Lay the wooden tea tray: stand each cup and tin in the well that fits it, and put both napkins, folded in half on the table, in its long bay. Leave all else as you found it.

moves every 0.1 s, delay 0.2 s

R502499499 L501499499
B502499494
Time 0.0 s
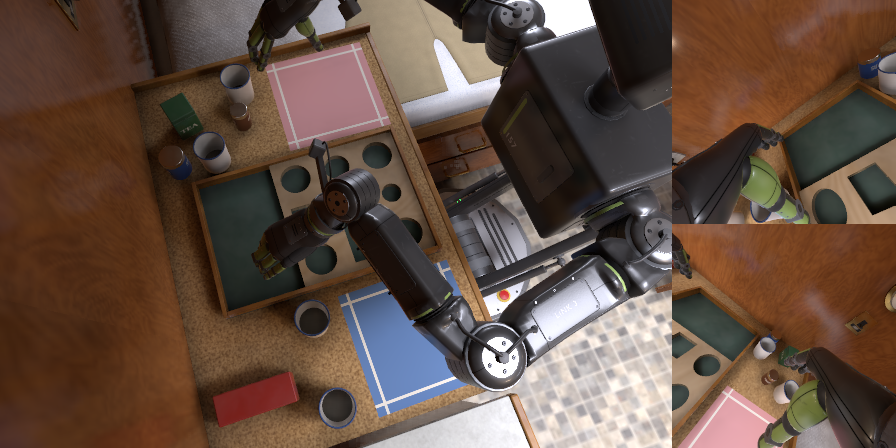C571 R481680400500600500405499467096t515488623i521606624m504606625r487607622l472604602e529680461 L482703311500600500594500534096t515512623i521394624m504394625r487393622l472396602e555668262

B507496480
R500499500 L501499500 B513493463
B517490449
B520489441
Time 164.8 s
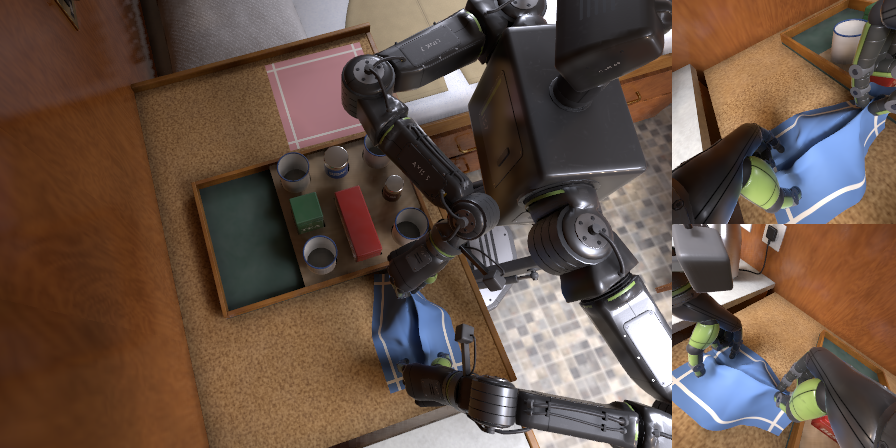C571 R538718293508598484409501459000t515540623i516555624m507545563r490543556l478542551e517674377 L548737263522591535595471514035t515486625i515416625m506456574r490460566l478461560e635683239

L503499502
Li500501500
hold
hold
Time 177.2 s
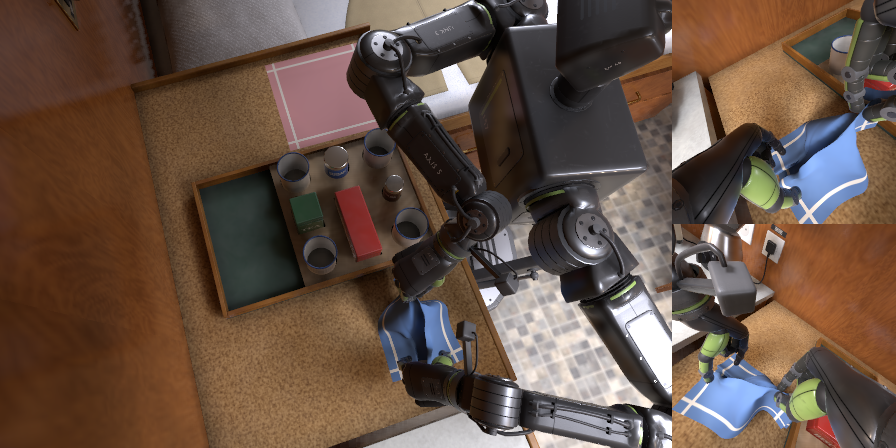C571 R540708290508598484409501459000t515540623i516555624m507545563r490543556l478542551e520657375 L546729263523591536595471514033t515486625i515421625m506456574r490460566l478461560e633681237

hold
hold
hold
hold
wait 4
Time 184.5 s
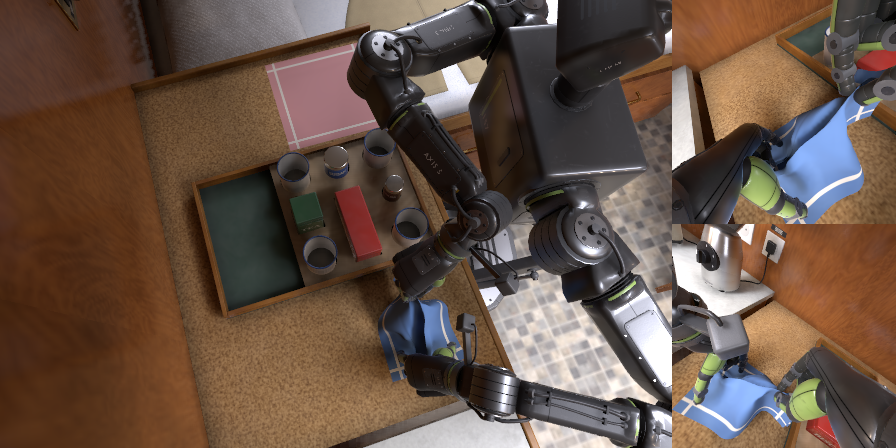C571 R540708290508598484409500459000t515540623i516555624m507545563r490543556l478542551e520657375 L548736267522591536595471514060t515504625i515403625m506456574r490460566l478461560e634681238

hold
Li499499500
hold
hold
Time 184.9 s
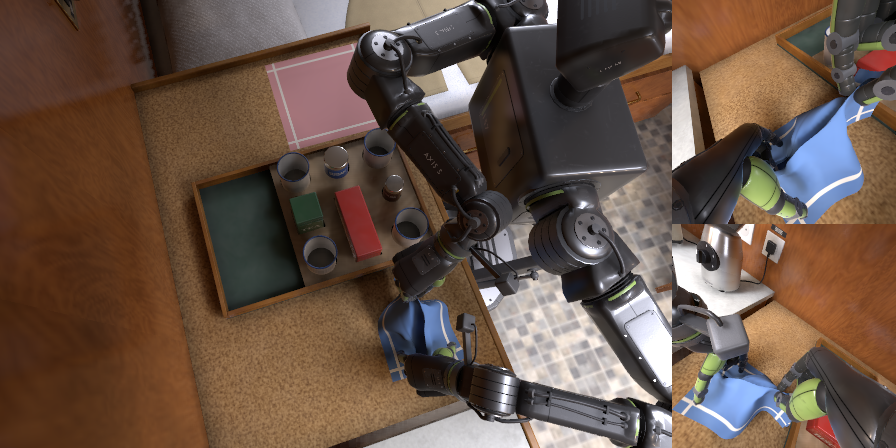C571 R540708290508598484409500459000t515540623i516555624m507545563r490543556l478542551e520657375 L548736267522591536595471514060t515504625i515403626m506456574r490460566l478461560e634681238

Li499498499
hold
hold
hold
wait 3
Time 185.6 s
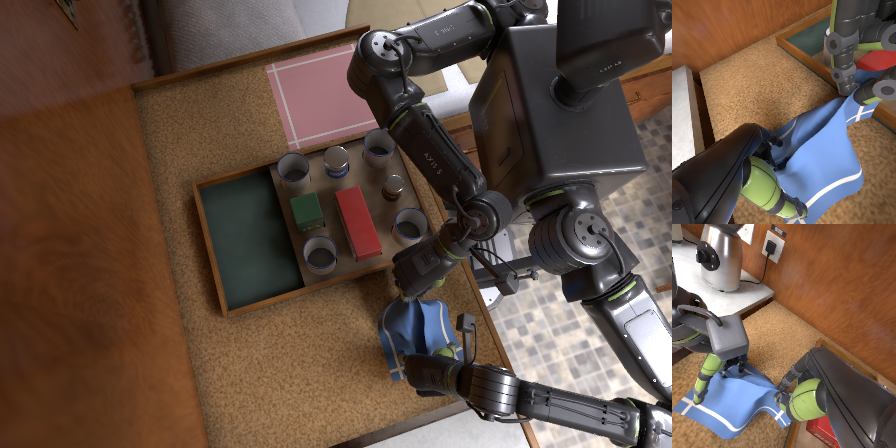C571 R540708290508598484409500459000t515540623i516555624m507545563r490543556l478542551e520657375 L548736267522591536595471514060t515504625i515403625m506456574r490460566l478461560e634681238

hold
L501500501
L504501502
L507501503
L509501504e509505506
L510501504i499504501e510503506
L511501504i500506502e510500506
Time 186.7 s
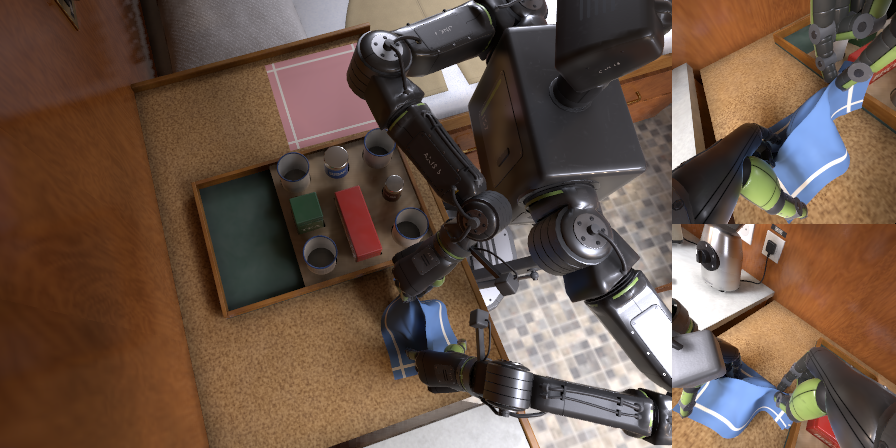C571 R540708290508598484409501459000t515540623i516555624m507545563r490543556l478542551e520657375 L554736269522591535595472514061t515504625i515400625m506456574r490460566l478461560e641682242

Li500507502
Li500508502
hold
hold
Li500508501
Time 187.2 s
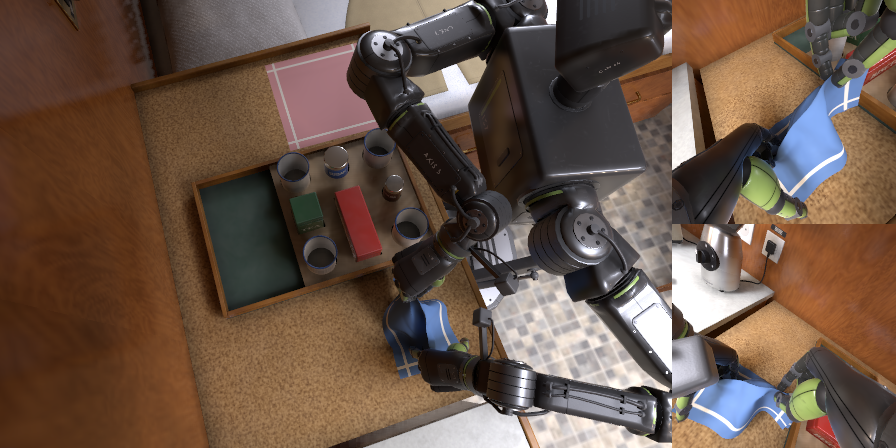C571 R540708290508598484409501459000t515540623i516555624m507545563r490543556l478542551e520657375 L554736269522591535595472514060t515504625i515402626m506456574r490460566l478461560e642682243

L501501502t500495500i500509500
L500499501t500489500i500512500
L498498501t500489500i500510500
L496498501t500490500i500510500
L496499501t500490500i500510500
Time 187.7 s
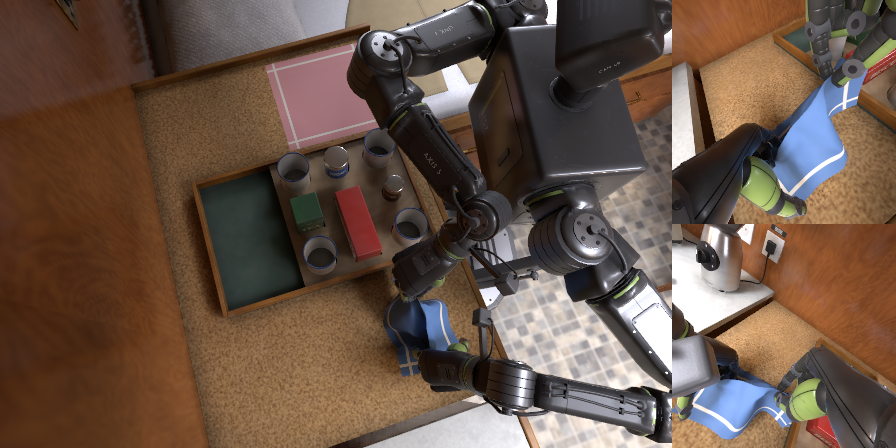C571 R540708290508598484409501459000t515540623i516555624m507545563r490543556l478542551e520657375 L554736269522591536595471514047t515496625i515412626m506456574r490460566l478461560e641682242

L496500500t500490500i500510500
L497500500t500491500i500512500
L497500501t500491500i500507500
L497500501t500495500
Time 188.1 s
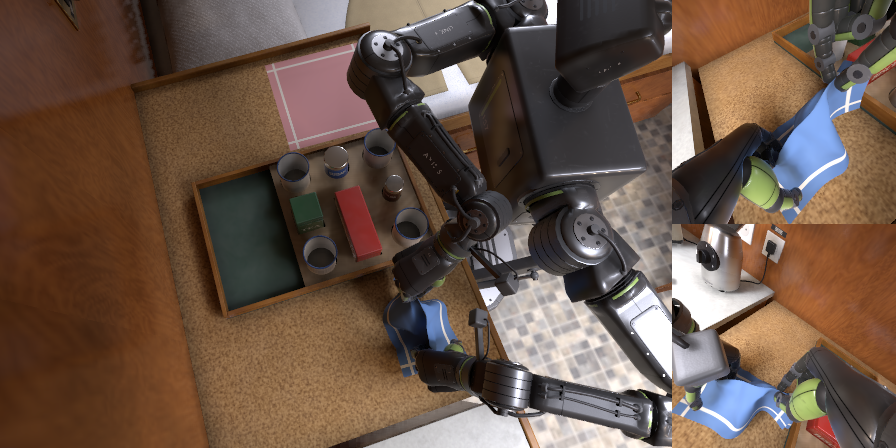C571 R540708290508598484409501459000t515540623i516555624m507545563r490543556l478542551e520657375 L553736269523591536595471514029t515484625i515424626m506456574r490460566l478461560e639682241

L497500500t501496499i501508498m500500499r500500499l501500499
L497499500t500496499i500503499m500501500r501500500l501500500
L497499501t500495499i500506499l500500499
L497500501t501491498i501509498m500500497r500500497l500500498
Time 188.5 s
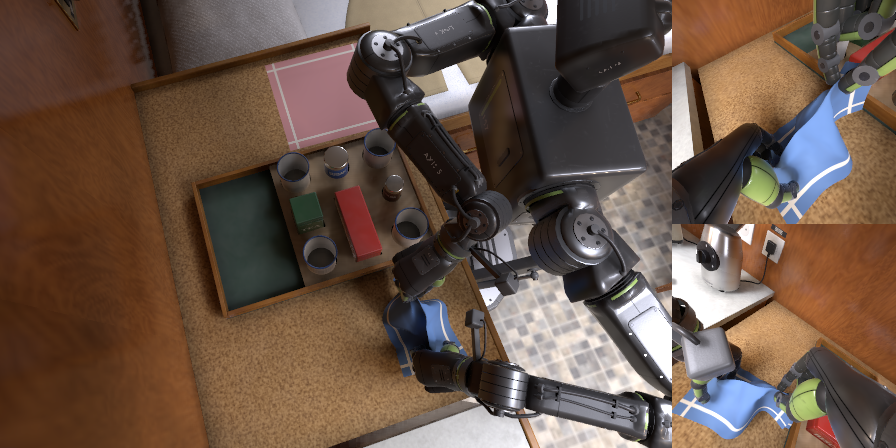C571 R540708290508598484409500459000t515540623i516555624m507545563r490543556l478542551e520657376 L551737268523591536595471514018t515477624i516433625m506456574r490460566l479461560e638682240

L497500501t500500501i500498501m500499500r499500500l501500500
L497500501i499495501l500500501
L497500501t499504501m500500502r500500502
L497500501
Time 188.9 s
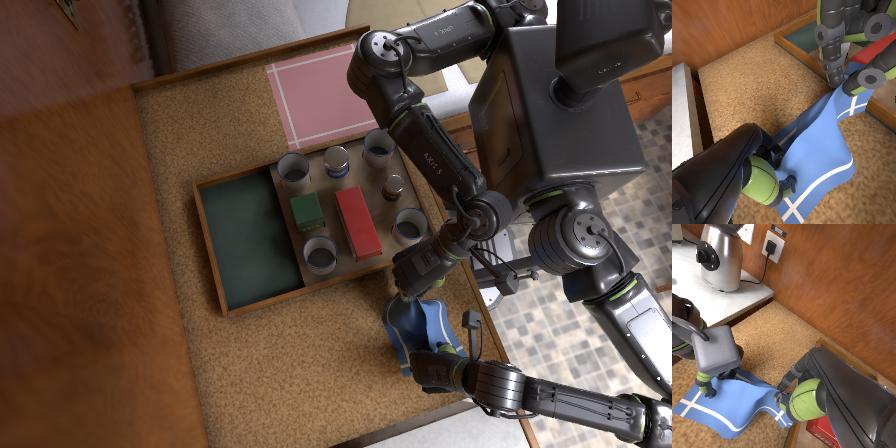C571 R540708290508598484409501459000t515540623i516555624m507545563r490543556l478542551e520657376 L550737268523591536595471514011t516472624i516436625m506456573r490460565l479461559e636682239

L497500501
L497500500
L497500500
L497500501
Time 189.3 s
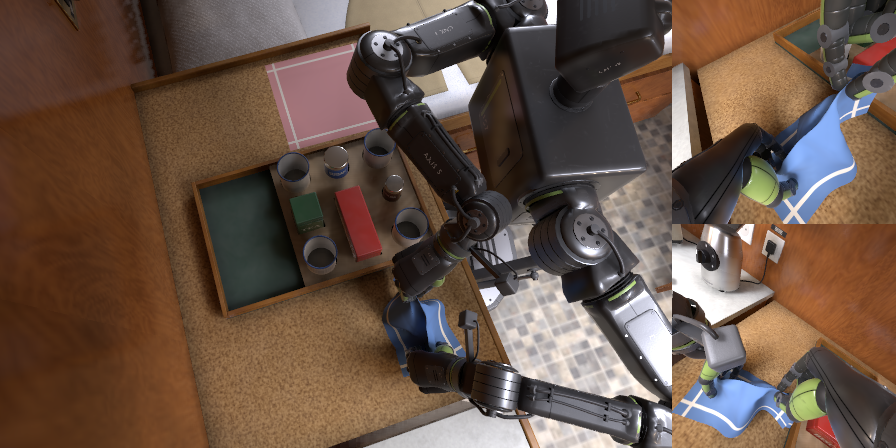C571 R540708290508598484409501459000t515540623i516555624m507545563r490543556l478542551e520657376 L549737268523591536595471514016t515475624i515432625m506456574r490460566l478461560e635681238

L497500501
L497500501
hold
hold
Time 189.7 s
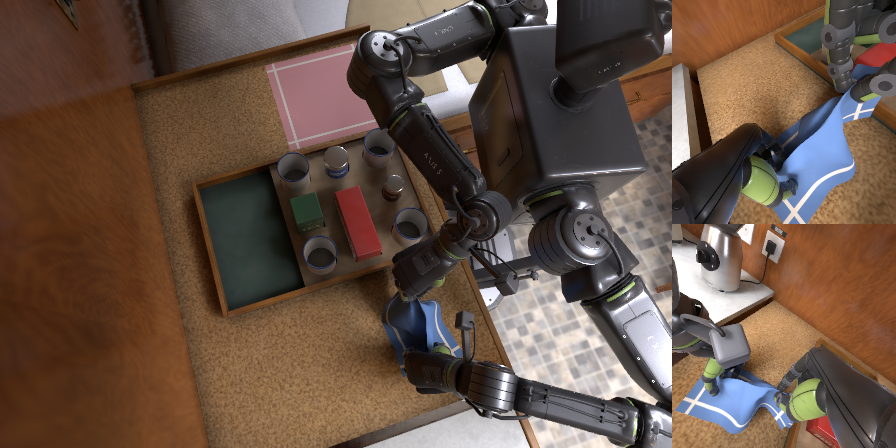C571 R540708290508598484409501459000t515540623i516555624m507545563r490543556l478542551e520657376 L548738268523591536595471514016t515475624i515432625m506456574r490460566l478461560e633681237

hold
hold
hold
hold
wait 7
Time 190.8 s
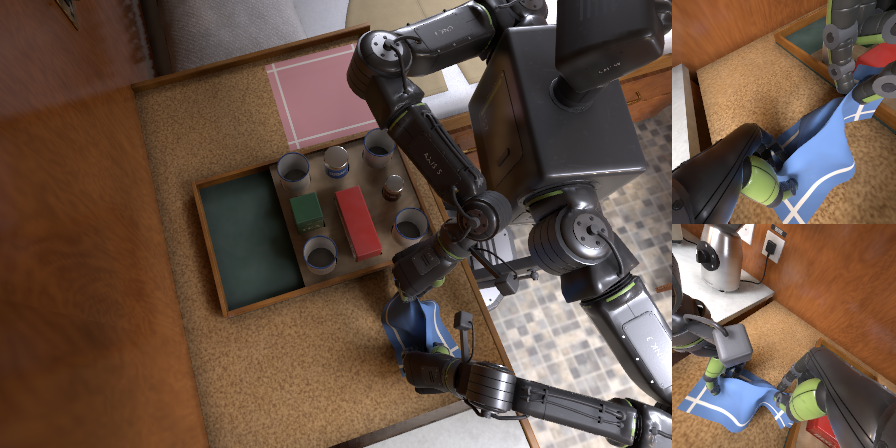C571 R540708290508598484409501459000t515540623i516555624m507545563r490543556l478542551e520657376 L547738268523591536595471514016t515475624i515432625m506456574r490460566l478461560e633681237

hold
hold
hold
hold
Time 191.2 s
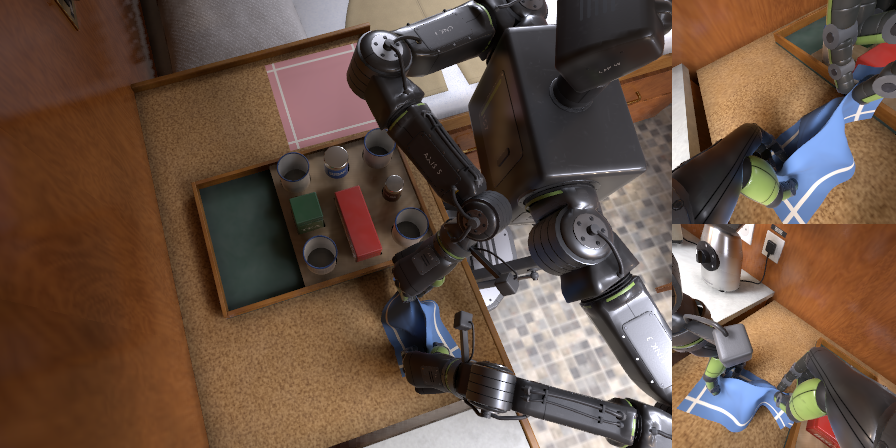C571 R540708290508598484409501459000t515540623i516555624m507545563r490543556l478542551e520657376 L547738268523591536595471514016t515475624i515432625m506456574r490460566l478461560e633681237

hold
hold
hold
hold
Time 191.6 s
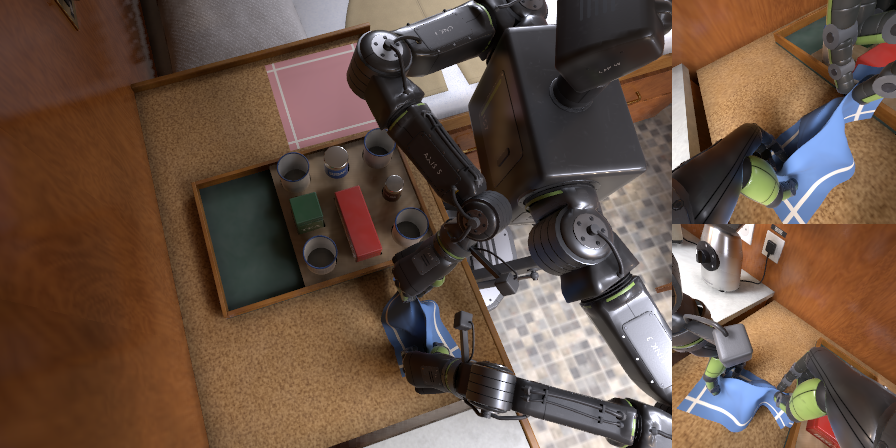C571 R540708290508598484409501459000t515540623i516555624m507545563r490543556l478542551e520657376 L547738268523591536595471514016t515475624i515432625m506456574r490460566l478461560e633681237

hold
hold
hold
hold
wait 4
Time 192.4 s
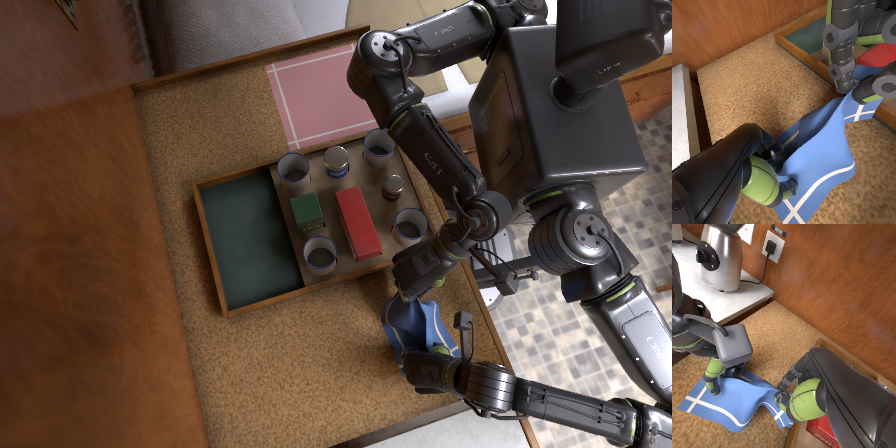C571 R540708290508598484409501459000t515540623i516555624m507545563r490543556l478542551e520657376 L547738268523591536595471514016t515475624i515432625m506456574r490460566l478461560e633681237

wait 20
L500500501t500496500i500504500
L499501501t500495500i500505500
Lt500495500i500505500
L499501500t500496500i500505500
L499501500t500496500i501506500
L499501500t500496500i501506500
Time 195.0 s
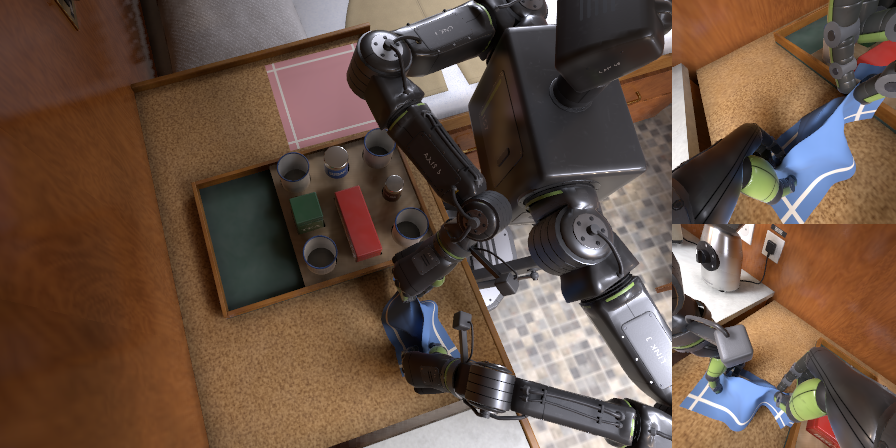C571 R540708290508598484409501459000t515540623i516555624m507545563r490543556l478542551e520657376 L547739268523591536595471514007t515469624i515437626m506457574r490460566l478461560e633681237

L499501501t500496500i501506500
L499501501t500496500i500506500
L499501501t500496500i500506500
L499501501t500496500i501507499
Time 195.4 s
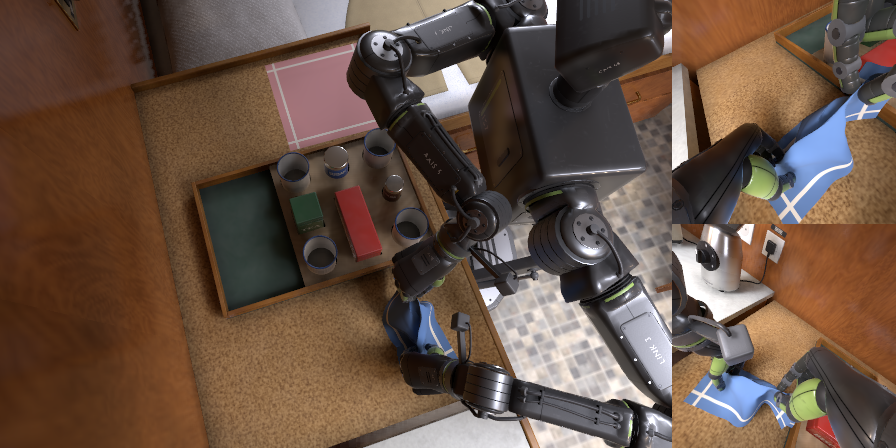C571 R540708290508598484409501459000t515540623i516555624m507545563r490543556l478542551e520657375 L546739268523591535595471514000t515465624i516444626m506457574r490460566l478461560e632681237

Lt500496500i501507498
Lt500495500i501506498
Lt500494500
Li500501500
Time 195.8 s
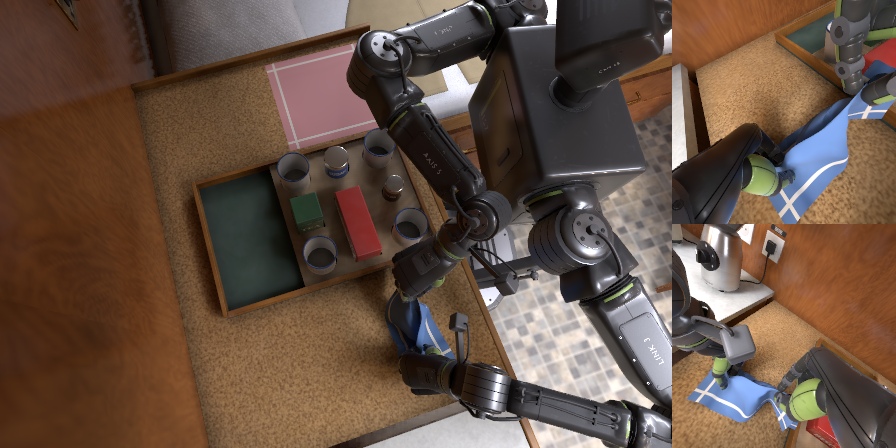C571 R540708290508598484409501459000t515540623i516555624m507545563r490543556l478542551e520657375 L546739268523591536595471514000t515462625i517448626m506457574r490460566l478461560e632681236

Lt500492497i501506498r500500499l501500499
Lt501487495i502511496m500500497r500500497l501500497
Lt501483494i503516494
Lt501487496i502511496m500500497r500500497l501500497
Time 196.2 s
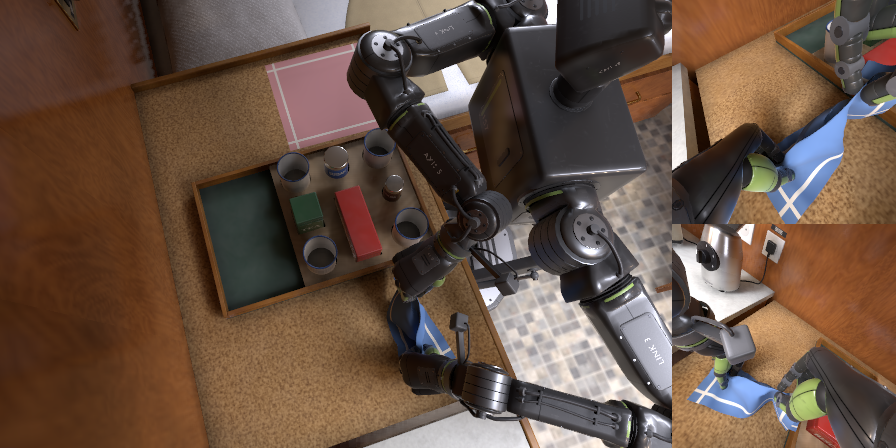C571 R540708290508598484409501459000t515540623i516555624m507545563r490543556l478542551e520657375 L546739268523591535595471514000t515462625i517448626m506456573r490460565l479461559e632681236

Lt500488496m500500497r500500497l501499497
Lm500500497
Lm500500497r500500497l500500498
Lm500500497r500500497l500500498
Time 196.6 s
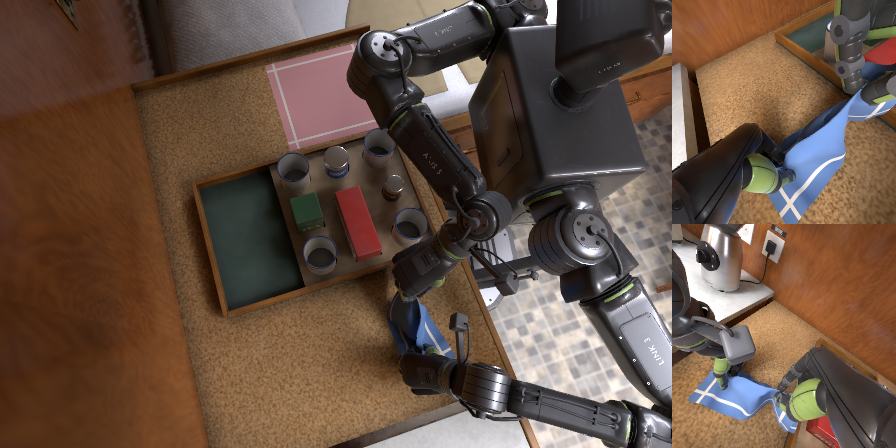C571 R540708290508598484409501459000t515540623i516555624m507545563r490543556l478542551e520657376 L546739268523591536595471514000t516462625i517449626m506456569r490460561l479460555e632681236

Lm500500497l500500498
Lm500500497r500499498l500499498
hold
Lm500499498l500499499
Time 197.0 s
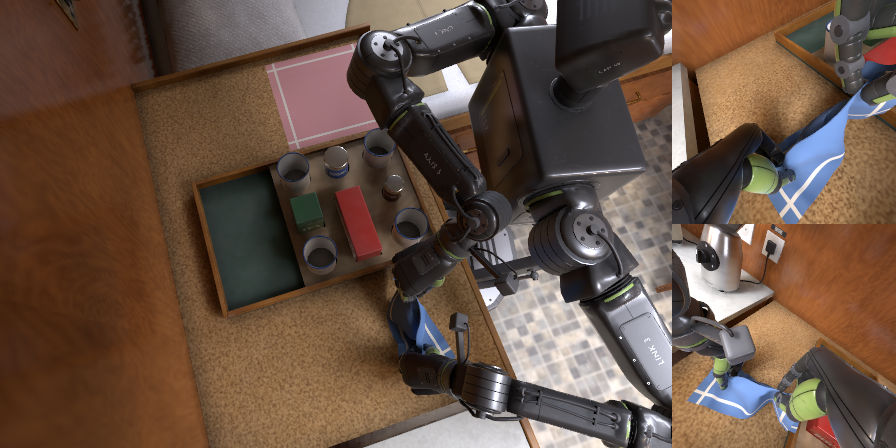C571 R540708290508598484409501459000t515540623i516555624m507545563r490543556l478542551e520657376 L546739268523591536595471514000t516462625i517449626m506456565r490460558l479460553e632681236

Lr499499499l500499499
hold
Lr500499499
Lr500498499
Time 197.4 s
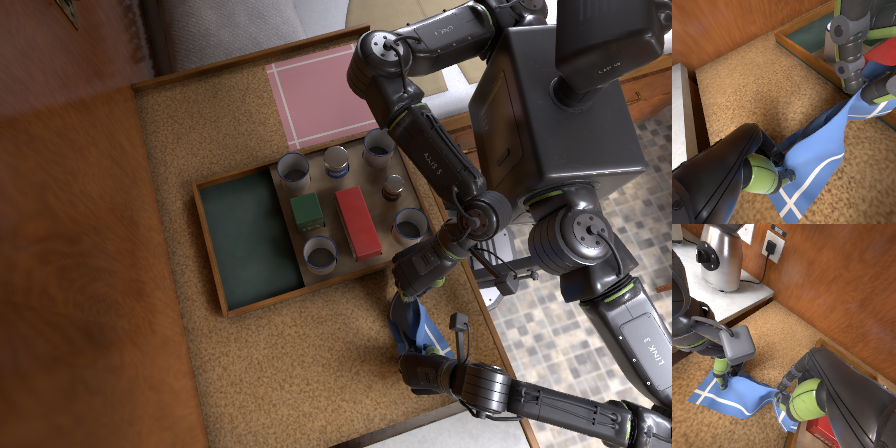C571 R540708290508598484409501459000t515540623i516555624m507545563r490543556l478542551e520657376 L546739268523591536595471514000t516462625i517449626m506455563r490459557l478459551e632681236

hold
hold
hold
hold
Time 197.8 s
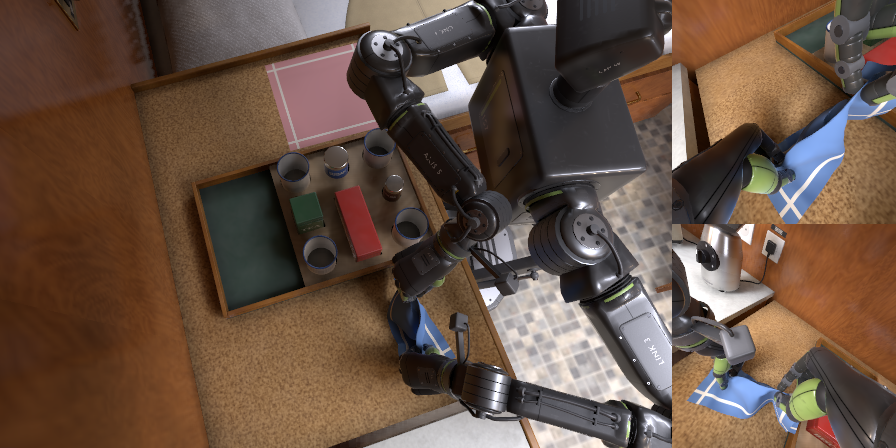C571 R540708290508598484409501459000t515540623i516555624m507545563r490543556l478542551e520657376 L546739268523591536595471514000t516462625i517449626m506455563r490457556l478459551e632681236

hold
hold
hold
hold
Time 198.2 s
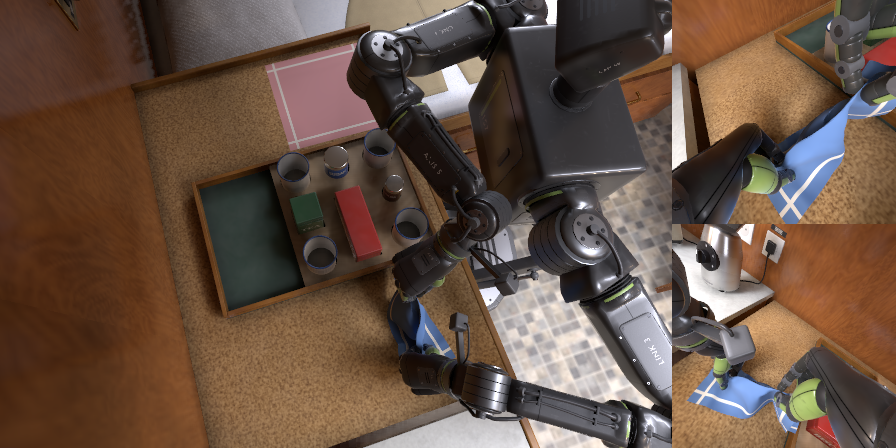C571 R540708290508598484409501459000t515540623i516555624m507545563r490543556l478542551e520657376 L546739268523591536595471514000t516462625i517449626m506455563r490457556l478459551e632681236

hold
hold
hold
hold
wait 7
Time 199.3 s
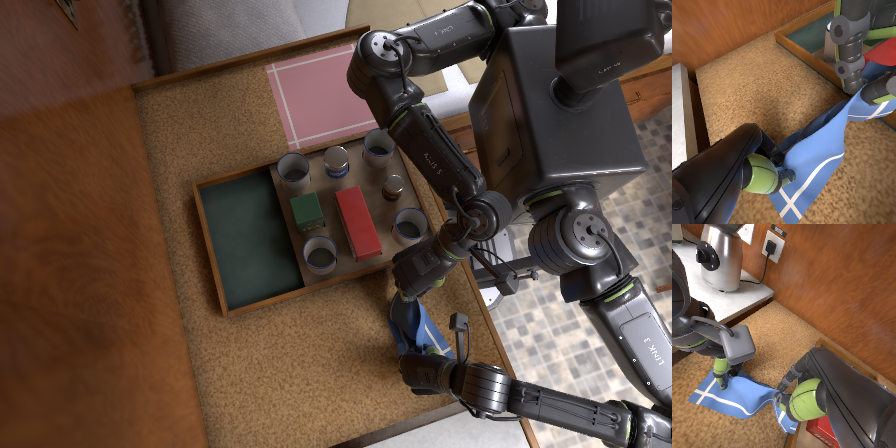C571 R540708290508598484409501459000t515540623i516555624m507545563r490543556l478542551e520657376 L546739268523591536595471514000t516462625i517449626m506455563r490457556l478459551e632681236

hold
hold
hold
hold
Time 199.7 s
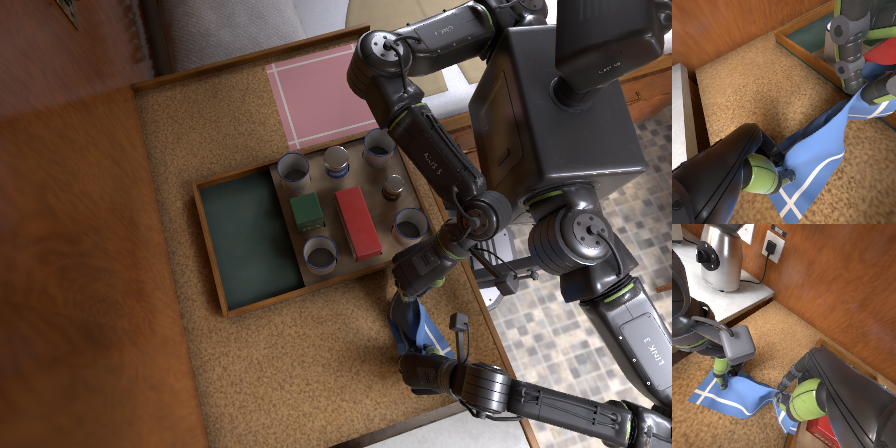C571 R540708290508598484409501459000t515540623i516555624m507545563r490543556l478542551e520657376 L546739268523591536595471514000t516462625i517449626m506455563r490457556l478459551e632681236

hold
hold
hold
hold
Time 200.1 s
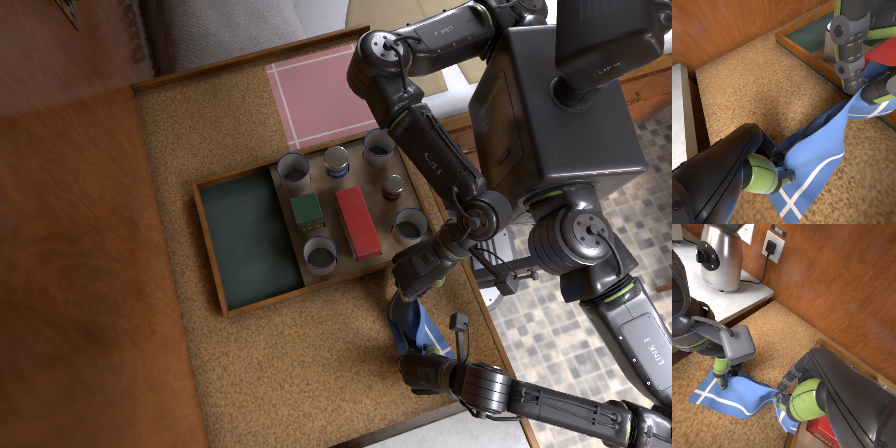C571 R540708290508598484409501459000t515540623i516555624m507545563r490543556l478542551e520657376 L546739268523591536595471514000t516462625i517449626m506455563r490457556l478459551e632681236

hold
hold
hold
hold
hold
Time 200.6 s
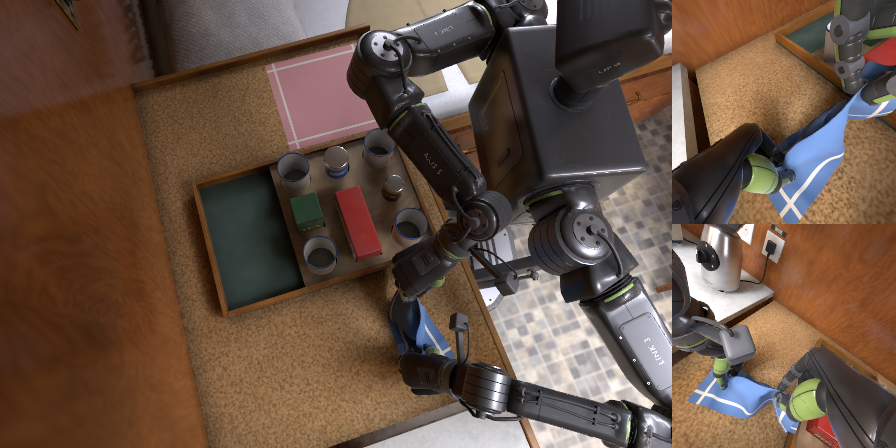C571 R540708290508598484409501459000t515540623i516555624m507545563r490543556l478542551e520657376 L546739268523591536595471514000t516462625i517449626m506455563r490457556l478459551e632681236

hold
hold
hold
hold
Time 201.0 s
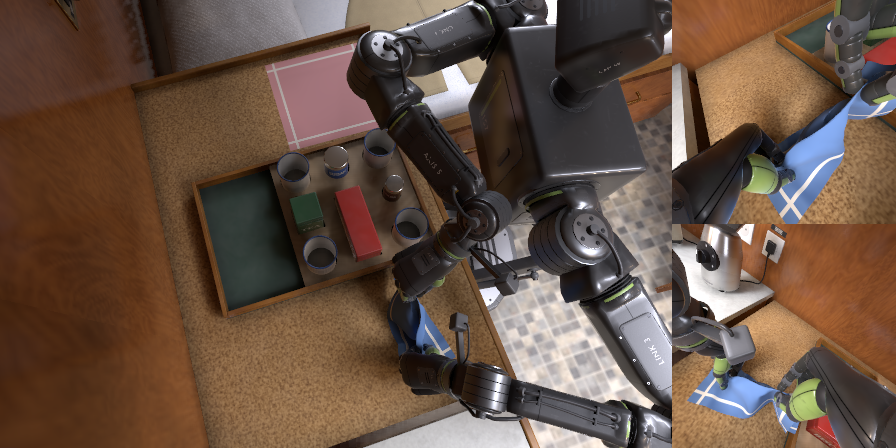C571 R540708290508598484409501459000t515540623i516555624m507545563r490543556l478542551e520657376 L546739268523591536595471514000t516462625i517449626m506455563r490457556l478459551e632681236

hold
hold
hold
hold
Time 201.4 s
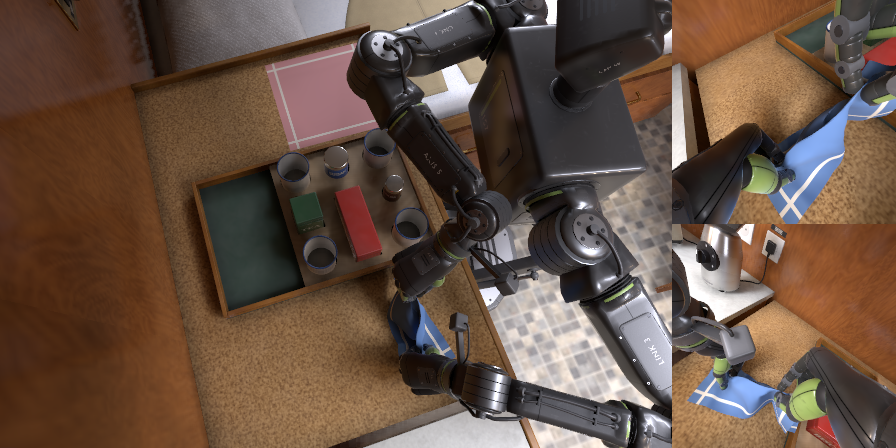C571 R540708290508598484409501459000t515540623i516555624m507545563r490543556l478542551e520657376 L546739268523591536595471514000t516462625i517449626m506455563r490457556l478459551e632681236

hold
hold
hold
hold
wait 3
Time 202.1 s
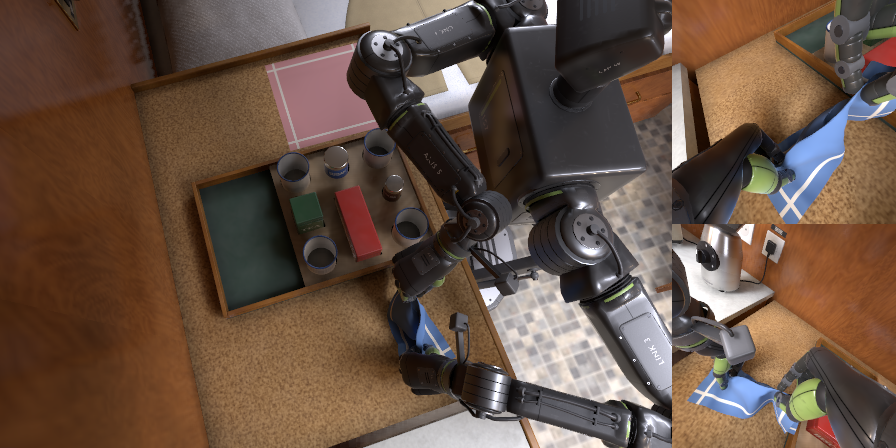C571 R540708290508598484409501459000t515540623i516555624m507545563r490543556l478542551e520657376 L546739268523591536595471514000t516462625i517449626m506455563r490457556l478459551e632681236

hold
hold
hold
hold
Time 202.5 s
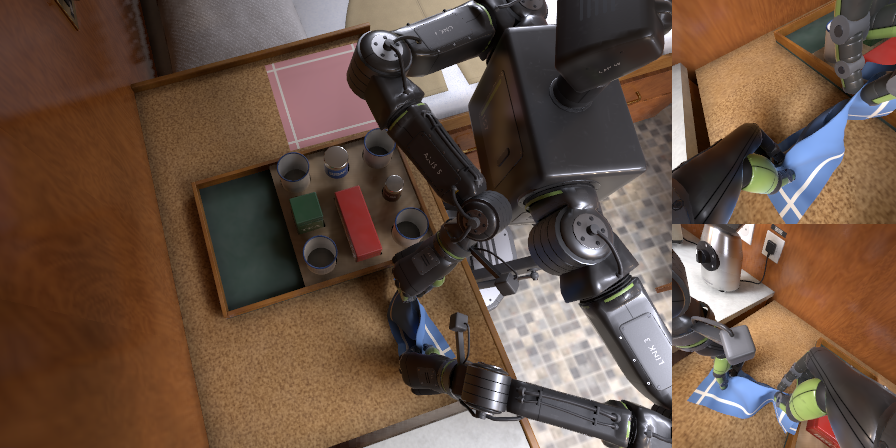C571 R540708290508598484409501459000t515540623i516555624m507545563r490543556l478542551e520657376 L546739268523591536595471514000t516462625i517449626m506455563r490457556l478459551e632681236

hold
hold
hold
hold
